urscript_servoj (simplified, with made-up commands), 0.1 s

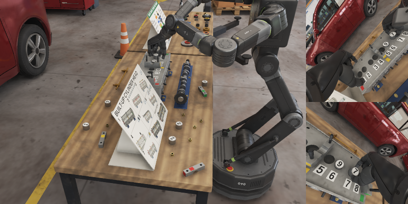R joints 93 10 -118 72 61 -52 81, 606 -22 144, 0 0 -100, 100 -1 0, 16, tips 16 25 124, 16 66 125, 7 45 63, -10 43 56, -22 42 51. L joints 70 47 -64 96 60 -68 28, 561 217 243, 0 0 -100, -95 30 0, 40, tips 15 -8 124, 15 -84 126, 6 -43 74, -10 -40 66, -22 -39 59. Torso joints 374. Base. Camera 332 1588 860, 15 -82 -55, -99 -17 -1
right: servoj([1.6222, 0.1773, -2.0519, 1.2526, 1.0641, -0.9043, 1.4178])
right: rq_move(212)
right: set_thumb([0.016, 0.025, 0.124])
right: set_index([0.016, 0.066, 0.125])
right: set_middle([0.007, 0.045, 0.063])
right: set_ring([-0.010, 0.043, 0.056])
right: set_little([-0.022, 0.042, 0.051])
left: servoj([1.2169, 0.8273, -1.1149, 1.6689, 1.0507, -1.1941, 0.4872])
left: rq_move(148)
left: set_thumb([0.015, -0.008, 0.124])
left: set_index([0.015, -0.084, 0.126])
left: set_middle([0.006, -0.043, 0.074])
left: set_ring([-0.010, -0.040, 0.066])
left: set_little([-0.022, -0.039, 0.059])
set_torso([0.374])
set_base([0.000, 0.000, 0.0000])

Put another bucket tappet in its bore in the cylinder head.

right: servoj([1.5984, 0.1689, -2.0554, 1.2324, 1.0464, -0.8937, 1.4237])
right: rq_move(253)
right: set_thumb([0.017, 0.043, 0.120])
right: set_index([0.017, 0.049, 0.120])
right: set_middle([0.007, 0.045, 0.062])
right: set_little([-0.021, 0.041, 0.051])
left: servoj([1.2169, 0.8268, -1.1150, 1.6680, 1.0509, -1.1940, 0.4866])
left: rq_move(147)
left: set_thumb([0.015, -0.009, 0.124])
left: set_index([0.015, -0.085, 0.126])
left: set_ring([-0.010, -0.041, 0.066])
left: set_little([-0.021, -0.039, 0.059])
